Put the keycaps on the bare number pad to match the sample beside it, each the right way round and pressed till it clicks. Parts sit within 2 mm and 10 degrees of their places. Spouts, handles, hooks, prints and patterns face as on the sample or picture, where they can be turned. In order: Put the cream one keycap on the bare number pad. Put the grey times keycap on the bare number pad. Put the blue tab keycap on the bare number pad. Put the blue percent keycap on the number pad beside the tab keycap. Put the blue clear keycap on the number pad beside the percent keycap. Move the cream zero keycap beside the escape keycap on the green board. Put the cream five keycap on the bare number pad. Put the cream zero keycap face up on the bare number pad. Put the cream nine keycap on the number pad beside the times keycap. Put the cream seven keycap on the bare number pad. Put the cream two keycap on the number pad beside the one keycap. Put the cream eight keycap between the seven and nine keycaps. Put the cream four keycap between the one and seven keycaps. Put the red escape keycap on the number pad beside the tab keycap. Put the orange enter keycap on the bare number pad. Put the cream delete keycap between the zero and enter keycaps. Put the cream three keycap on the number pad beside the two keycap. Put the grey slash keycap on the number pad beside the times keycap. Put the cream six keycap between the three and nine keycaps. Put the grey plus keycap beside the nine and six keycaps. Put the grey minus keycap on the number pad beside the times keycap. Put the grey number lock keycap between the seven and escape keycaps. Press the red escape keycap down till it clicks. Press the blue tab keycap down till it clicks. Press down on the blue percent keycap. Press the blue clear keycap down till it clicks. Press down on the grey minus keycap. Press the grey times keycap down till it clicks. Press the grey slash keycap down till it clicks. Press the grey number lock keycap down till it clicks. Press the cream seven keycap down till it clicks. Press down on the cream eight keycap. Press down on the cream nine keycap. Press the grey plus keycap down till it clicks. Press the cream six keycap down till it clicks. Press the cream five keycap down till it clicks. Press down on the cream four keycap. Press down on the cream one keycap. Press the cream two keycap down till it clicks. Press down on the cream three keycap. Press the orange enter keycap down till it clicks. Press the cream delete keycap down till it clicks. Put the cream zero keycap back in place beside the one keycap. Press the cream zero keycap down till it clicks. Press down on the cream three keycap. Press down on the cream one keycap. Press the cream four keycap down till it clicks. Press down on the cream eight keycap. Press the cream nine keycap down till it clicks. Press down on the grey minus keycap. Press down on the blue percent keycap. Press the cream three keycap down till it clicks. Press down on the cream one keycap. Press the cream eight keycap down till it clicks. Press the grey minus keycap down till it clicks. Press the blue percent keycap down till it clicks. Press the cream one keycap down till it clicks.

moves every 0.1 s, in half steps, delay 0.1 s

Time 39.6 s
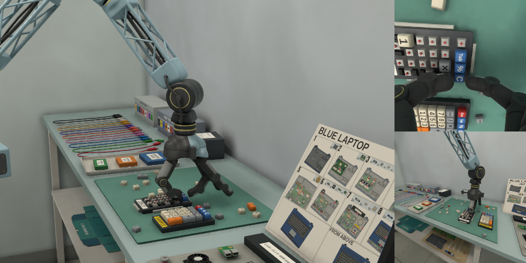C514 R492632605500600499593501537019t500477658i530618663m500520660r470620661e417478628

Ri500506495r500504496
hold
Ri500502498r500503497
Rr500505496
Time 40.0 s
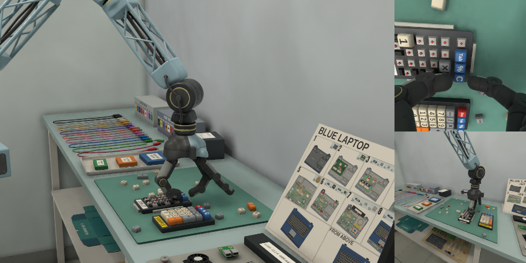C514 R492632605500600499593501537021t500476658i530623658m500521660r470621661e417478628

R500498500i500501499
R500492502r500503497
R496484504500502500500
R482476522500506500500
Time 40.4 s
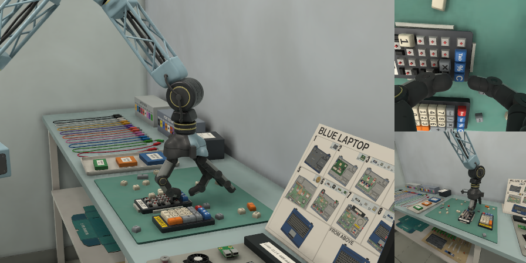C514 R492630606500600499593501537021t500476658i530624657m500521660r470625657e416477628

R467474542500512500500
R451484562500516500500
R442504573500518500500
R442520575500518500500
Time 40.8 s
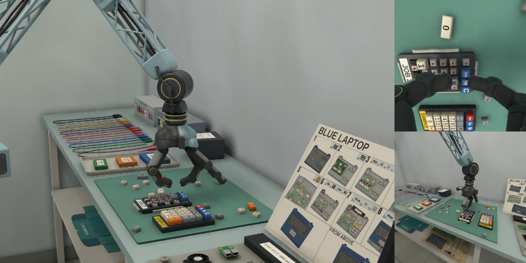C514 R481628619500600500597500525021t500476658i530624657m500521660r470625657e408472635

R446528571500516500500
R461526549500512500500
R479520527
R493512509500502502500
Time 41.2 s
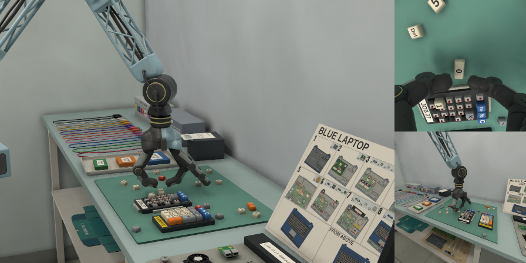C514 R474633628500600499598500518021t500476658i530624657m500521660r470625657e405471641

hold
hold
hold
R502510500t500503500m500497500
R502518500t500505500m500495500
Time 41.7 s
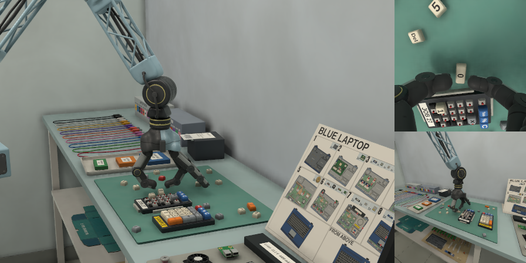C514 R474633628500600499598501518021t500476658i530624657m500521660r470625657e406472641

R500516500t500505500m500495500
R500506500t500504500m500495500
Rt500504500m500495500
Rm500495500
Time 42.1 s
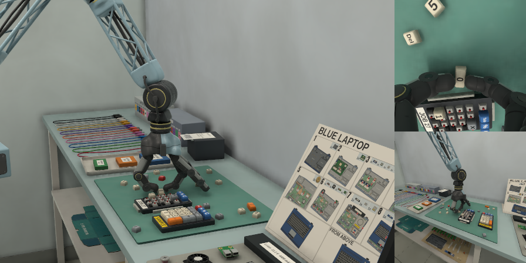C514 R474636628499600499598501518010t500481658i530624657m500515660r470625657e408473641

R500500500t500504500m500495500
Rt500500498i500500501m500498498r500499501
R500496500t500501498i500495504m500497497r500494505
R500490498500504500500i500493506r500493506
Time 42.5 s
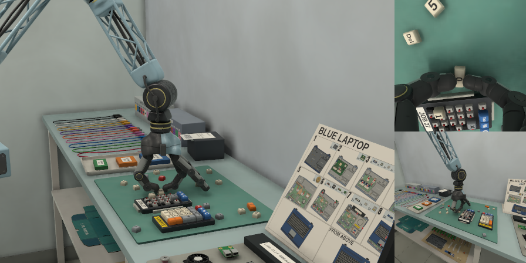C514 R474636628499600499598501518008t500482658i530624658m500514660r470623658e408473641

R498478496500510500500t500503499m500496499r500492506
R497470494500520500500m500496499r500492506e477488511
R495466493500536500500
R494466487500554500500i500503498r500495504
